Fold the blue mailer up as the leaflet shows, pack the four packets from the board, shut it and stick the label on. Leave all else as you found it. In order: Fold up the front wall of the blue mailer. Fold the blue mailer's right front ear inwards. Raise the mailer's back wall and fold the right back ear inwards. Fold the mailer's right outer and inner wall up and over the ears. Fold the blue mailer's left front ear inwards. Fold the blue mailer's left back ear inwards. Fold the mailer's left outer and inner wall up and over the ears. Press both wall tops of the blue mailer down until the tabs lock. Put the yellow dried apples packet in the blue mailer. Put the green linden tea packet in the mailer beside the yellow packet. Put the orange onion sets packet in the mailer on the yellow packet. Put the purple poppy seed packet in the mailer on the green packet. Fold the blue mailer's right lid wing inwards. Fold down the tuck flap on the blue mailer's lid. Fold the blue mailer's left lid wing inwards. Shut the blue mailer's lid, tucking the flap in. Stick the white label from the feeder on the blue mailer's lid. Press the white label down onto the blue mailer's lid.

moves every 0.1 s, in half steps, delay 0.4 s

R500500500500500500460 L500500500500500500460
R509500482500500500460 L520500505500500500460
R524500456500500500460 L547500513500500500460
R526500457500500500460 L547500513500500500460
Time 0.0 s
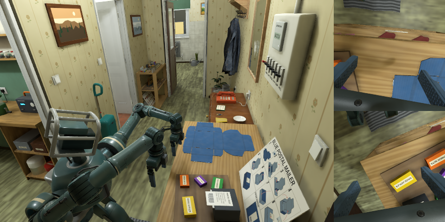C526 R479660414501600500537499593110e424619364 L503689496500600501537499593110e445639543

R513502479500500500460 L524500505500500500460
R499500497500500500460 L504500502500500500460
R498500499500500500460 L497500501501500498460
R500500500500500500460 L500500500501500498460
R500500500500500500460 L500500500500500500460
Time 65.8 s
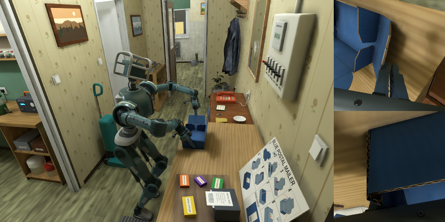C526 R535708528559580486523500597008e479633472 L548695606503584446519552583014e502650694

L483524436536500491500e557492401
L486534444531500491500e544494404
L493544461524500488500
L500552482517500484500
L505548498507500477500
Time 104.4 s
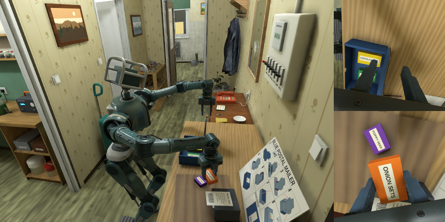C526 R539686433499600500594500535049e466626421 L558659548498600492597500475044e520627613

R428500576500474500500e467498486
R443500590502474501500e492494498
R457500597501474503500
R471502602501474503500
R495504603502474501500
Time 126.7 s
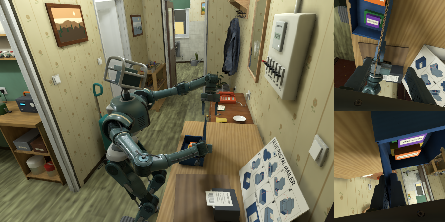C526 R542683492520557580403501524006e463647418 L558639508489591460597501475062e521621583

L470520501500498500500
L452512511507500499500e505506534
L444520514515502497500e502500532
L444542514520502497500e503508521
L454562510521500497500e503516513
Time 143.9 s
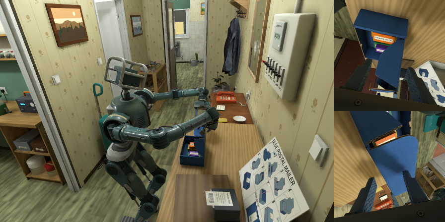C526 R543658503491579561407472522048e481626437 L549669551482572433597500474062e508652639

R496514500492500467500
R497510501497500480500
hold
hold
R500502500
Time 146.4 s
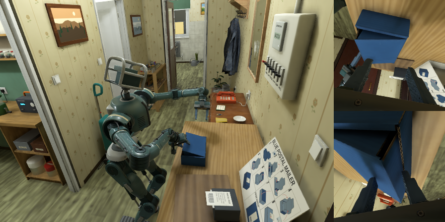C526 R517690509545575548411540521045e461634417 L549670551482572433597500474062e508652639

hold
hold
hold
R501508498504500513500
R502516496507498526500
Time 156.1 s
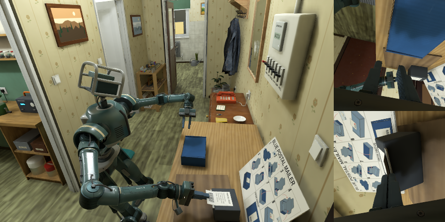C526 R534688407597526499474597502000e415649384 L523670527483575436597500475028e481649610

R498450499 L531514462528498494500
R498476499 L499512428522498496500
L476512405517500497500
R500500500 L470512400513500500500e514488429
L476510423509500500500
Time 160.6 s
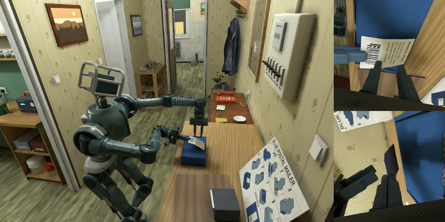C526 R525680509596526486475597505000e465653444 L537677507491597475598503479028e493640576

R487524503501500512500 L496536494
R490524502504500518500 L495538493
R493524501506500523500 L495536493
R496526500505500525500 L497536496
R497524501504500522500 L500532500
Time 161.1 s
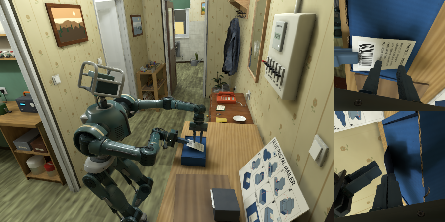C526 R522687509594532488469595506000e464656443 L536688506491597475598503479028e493645577

R499514502503500513500 L500530500
R499504502502500505500 L500522500
R499504502 L500520500
hold
hold
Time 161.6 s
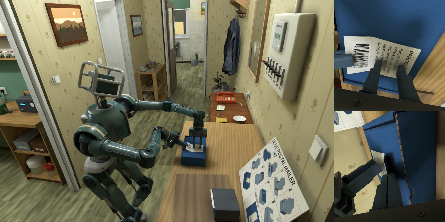C526 R521693509587549489452587510000e464657442 L535696505492597475598503478028e493650577

R499504502499500502514
hold
hold
hold
R492500503
R480492503
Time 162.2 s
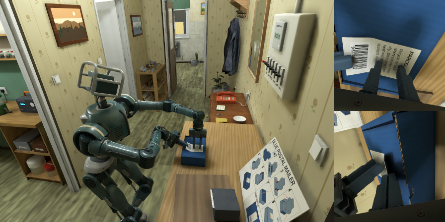C526 R521693509586550489451587510009e464658442 L535696505493596475598502478028e493650577

R477486502e503490499
R480482495500500500500e503484495 Le500500500
R480478478
R473466452
R474458433 L497510501
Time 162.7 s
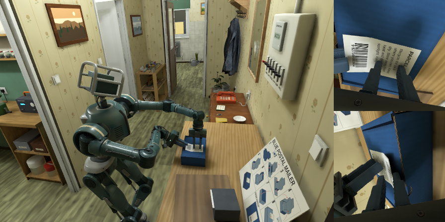C526 R517691510586550489451587510014e464657442 L535696505493596475598502478028e493650577

R480458420 L493496501
R487460415 L477482506
R488460413 L452474511
R489470434e466476438 L451486513
R496486469e484480470 L470510507
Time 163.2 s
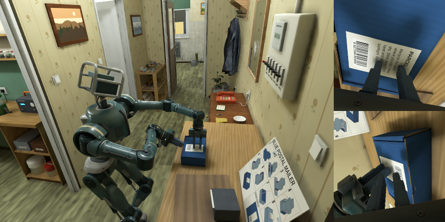C526 R510681496586550490451587510014e461652427 L535696505492597475598503479028e493649577

Re497496496 L489526504
L497532501
L500526500
hold
hold
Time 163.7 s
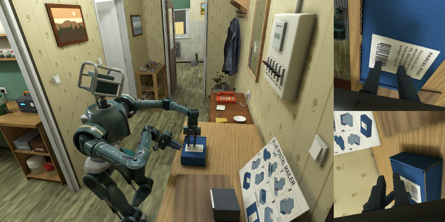C526 R508675482586550490451587510014e454647414 L526695507492597475598503479028e491650584

hold
hold
hold
hold
R504500500
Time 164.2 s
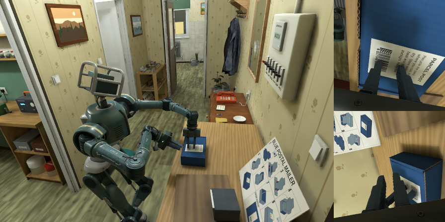C526 R508675482586550489451587510014e454647414 L526697507493596475598502479028e491651585

R505502498
hold
R503502499
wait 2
R503472499500500500540 L499482502501500503532
R503442499500500500540 L501450507
R500430500499500502540 L507436526
R499436502499500502534 L510448550
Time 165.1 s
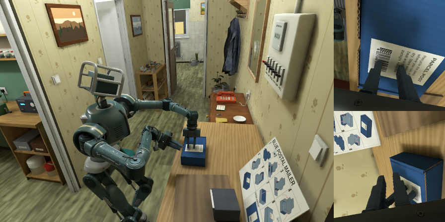C526 R509675482586550489451587510014e454647414 L526697507493597475598502479029e491651585

R502462501500500500500 L515460568
L518466579
L518466583e482482554
L517466585e481480551
L518468583e483482543
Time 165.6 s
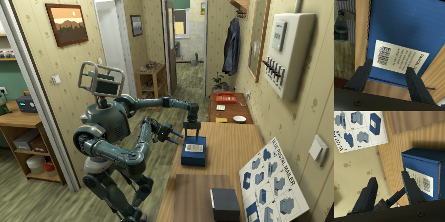C526 R509660482586550489451587510057e455640414 L529683519492596475598503479060e490646591

R500500500e500494500 L519468581e483482538
Re502492501 L519468581
L517470578
L511482548
L503494515
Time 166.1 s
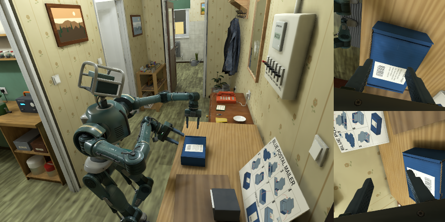C526 R509660482586550489451587510060e455639414 L533675540491596475598503479060e485641604

hold
hold
hold
hold
hold
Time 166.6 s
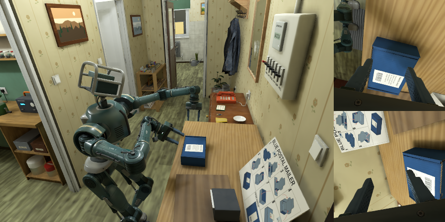C526 R509660482586550489451587510060e455639414 L535670551491596475598503479060e483639608

R497500501
hold
hold
hold
hold
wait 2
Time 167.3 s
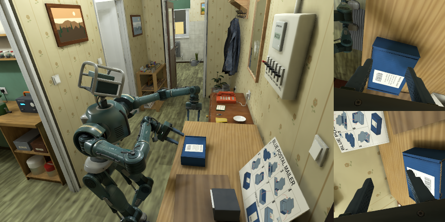C526 R509660482586550489451587510060e455639414 L535670551491596475598503479060e483639608

hold
hold
hold
hold
hold
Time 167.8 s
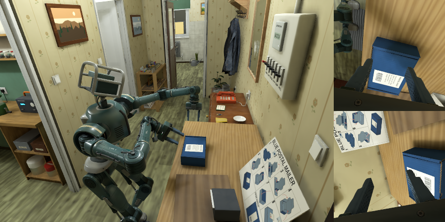C526 R509660482586550489451587510060e455639414 L535670551491596475598503479060e483639608

hold
hold
hold
hold
hold
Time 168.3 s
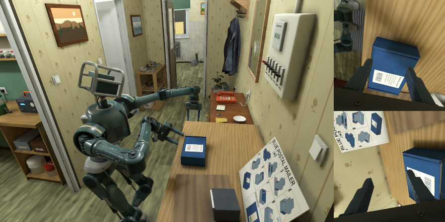C526 R509660482586550489451587510060e455639414 L535670551491596475598503479060e483639608

done
